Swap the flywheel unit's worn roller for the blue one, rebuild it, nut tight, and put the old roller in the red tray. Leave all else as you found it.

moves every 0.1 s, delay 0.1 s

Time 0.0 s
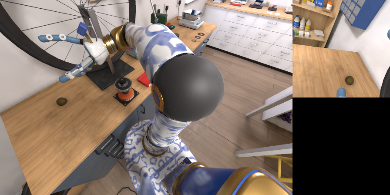C556 R434552322413517453454509588142t500418647i571541647m429541647e515529275

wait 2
R500502500498500497500
R501504499495500494500
R501507498493500489500
R502510497490500485500
R503512497488501481500
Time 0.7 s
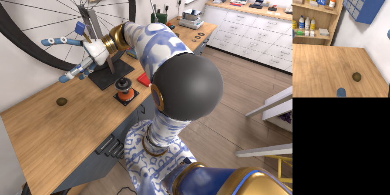C556 R434555321416524451457525587142t500418647i571541647m429541647e515529276

R505514498486503476500
R506517499484505472500
R508519500483507469500
R510520502483510466500
R513520505483514463500e502500507
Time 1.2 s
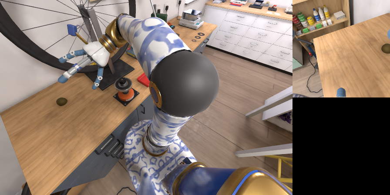C556 R438565321429549449489564576142t500418647i571541647m429541647e514529278

R514520508484518462500
R516518511486522461500
R518517514489526461500
R519515517491529461500
R519512519494531464500
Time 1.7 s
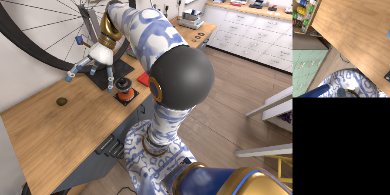C556 R448575327453578458562563547142t500418647i571541647m429541647e513529281

R519509522497534466500
R519506522500535469500
R519503524502536472500
R517500523505535476500
R516498523507534479500
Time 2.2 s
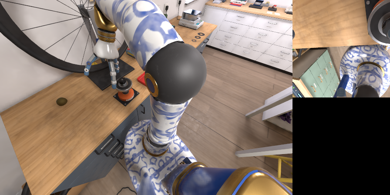C556 R459578340480596479598519492142t500418647i571541647m429541647e512529283

R514496521507531483500
R512495519507527486500
R511495516507524489500
R508495513507520492500
R506496510506515494500
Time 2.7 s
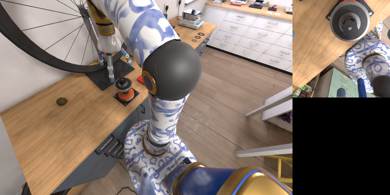C556 R466576349496600496585501448142t500418647i571541647m429541647e511529285

R504497507504510496500
R503498503502505498500
hold
hold
hold
R500509501t500504500i496498500m504498500
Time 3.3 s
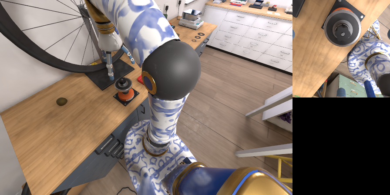C556 R467575351500600500580500440142t500418647i571541647m429541647e511529285

R501518501t500510500i491495500m509495500
R501522502t500512500i490494500m510494500
R502520501t500510500i491495500m509495500
R502519501t500507500i491495500m509495500
R501518501t500506500i491495500m509495500
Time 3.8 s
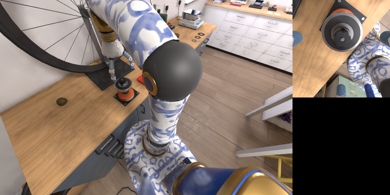C556 R468584352500600500580500440121t500431647i559534647m441534647e511529284

R501517501t500505500i491495500m509495500
R501515501t500506500i491495500m509495500
R501514501t500507500i491494500m509494500
R501513501t500508500i491494500m509494500
R501512501t500508500i490494500m510494500
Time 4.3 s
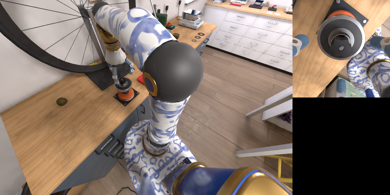C556 R468592353500600500580500440094t500441647i546526647m454526647e511529284

R501510500t500508500i490494500m510494500
R501509500t500508500i490494500m510494500
R501508501t500508500i490494500m510494500
R500507501t500510500i495497500m505497500
R500506501t500512500i495498500m505498500
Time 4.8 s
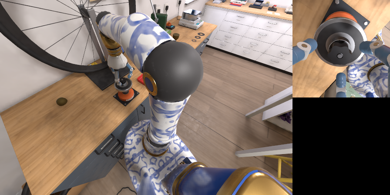C556 R468598353500600500580500440064t500453647i532518647m468518647e511529284

R500505500t500512500
R501504500t500508498i488493496m512493496
Rt500502500i499500500m501500500
R500501500t500501500
hold
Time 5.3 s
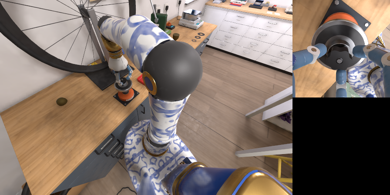C556 R469600353500600500580500440045t500466646i525514646m475514646e511529284

Ri503501500m497501500
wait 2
Rt500503500i497499500m503499500
Rt500505500i496498500m504498500
Rt500505500
Rt500505500i496498500m504498500
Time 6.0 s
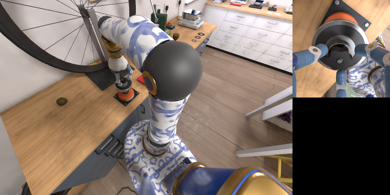C556 R468600353500600500580500440044t500470647i526515646m474515646e511529284

Rt500505500i496498500m504498500
Rt500500499i496498500m504498500
Rt500499499i496497500m504497500
Ri496497500m499500500
Rt500507499i494497498m506496498
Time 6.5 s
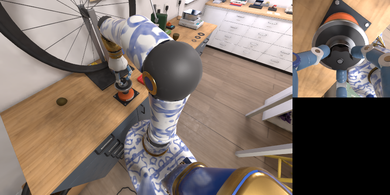C556 R468600353500600500580500440038t500471646i521512647m477513647e511529284

Rt500518494i482490490m519489490
Rt500522491i477487486m526486486
hold
R500500500500496500500m524486486
R500500500500477500500
R500499500501457500500t500519492m523485487
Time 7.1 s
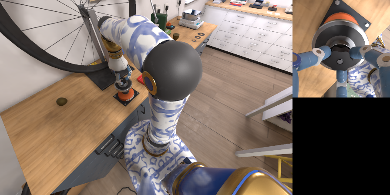C556 R468600353500600500583500445033t500474646i519512646m479512646e511529285

R500499500501445500500t500520491i478484486m526487485
R500499499500442500500t500522490i478479484m532490483
R501499499500441500500t500525487i478474481m536492479
R501499499500441501500t500526487i477473480m538492478
R500499499500442501500i475474479m536490479
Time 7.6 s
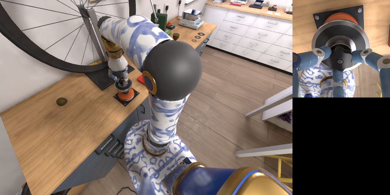C556 R468600353500600500592500538032t500474646i518514646m479509645e511529284

R500499500500442500500i472476478m533488480
R499499500501442500500
R499499500500442500500
R499499499500443500500
R499499499500443500500m530486481
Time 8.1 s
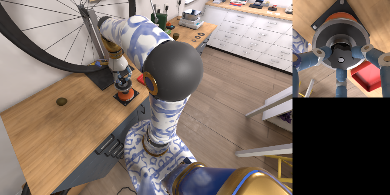C556 R468600353500600500514500599032t500475646i522512646m482511645e511529284

R499498499500442501500
R499498499500441500500
R499499498500442500500
R500499498500443500500
R500498498500443500500
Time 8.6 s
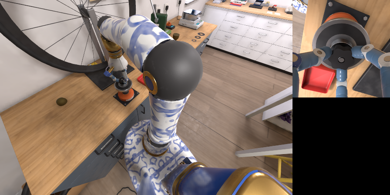C556 R468600353500600500422500562032t500475646i522513646m482512645e511529285

R500498498500443500500
R501498498500442500500i468476476m530486480
R501498498501442500500
R501498498501442500500
R501498498500443500500i469476477
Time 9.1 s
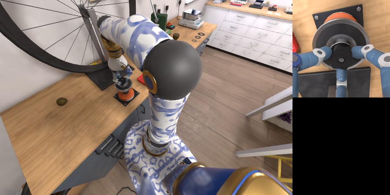C556 R468600353500600500406500465032t500475646i522513646m481512646e512529285

R502498499500442500500
R502498499500442501500
R502498499501442501500
R502498500501446500500i468476476m531487480
R502498500501465500500
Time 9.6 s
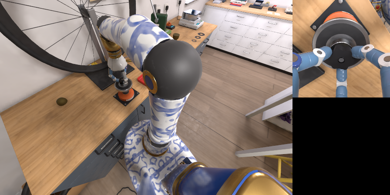C556 R468600353500600500483500402032t500475646i522513646m481512646e512529285

hold
Ri469476477
hold
Rt500519491i475482484m524489486
R502499501t500507497i491493496m509496496
Rt500499500i500500501m499500500
R502499501500503500500t500499500i501500500m499501500
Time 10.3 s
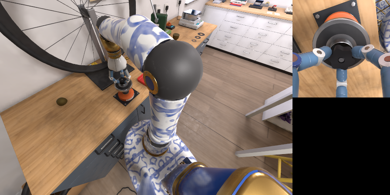C556 R468600353500600500504500400034t500474646i522514646m480512646e512529285

R502500501500505500500t500498500i502500500m499501500
R501500501500506500500t500498500
R500500500500510500500t500494500i505503500m495503500
R500500500500528500500i505503500m493503500
R500500500500547500500m492503500
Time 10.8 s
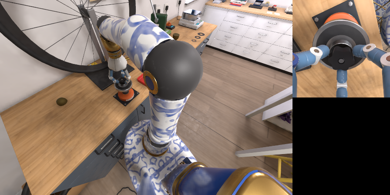C556 R468600353500600500482500402046t500468646i527516647m475516646e512529285

R500499500499557500500t500498501m496501500
R500499500499559500500
R500500500499560499500
R500500500500560499500
R500500500500559500500
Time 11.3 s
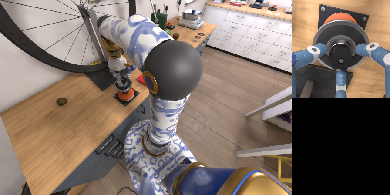C556 R468599353500600500406500467051t500466647i529517647m470517647e511529285

R500500500500560500500
R500500500499560500500
R500500501499560500500
R500500500499561500500
R500500500500560500500
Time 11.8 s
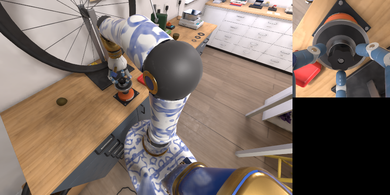C556 R468600353500600500426500568051t500466647i529517647m470517647e511529285

R500500500500559500500
R501499500499560500500
R500499500499560500500
R500500500500559499500
R500500500500560499500
